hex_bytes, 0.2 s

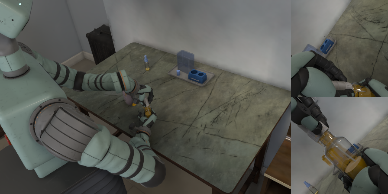R -115 799 878, -36 -8 93, 93 -2 36, 0, tips -6 14 97, 17 29 65, 4 24 60. L -95 724 829, -4 100 6, -74 2 -67, 13, tips 15 -25 104, 17 -51 104, 3 -52 105. Base. Camera 887, -9 64 76, 99 14 0

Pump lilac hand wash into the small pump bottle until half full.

7FB806805800800800F998008008008008008008008008007F780E80385E7FFCC7FE6800800800800800800800800800800800800
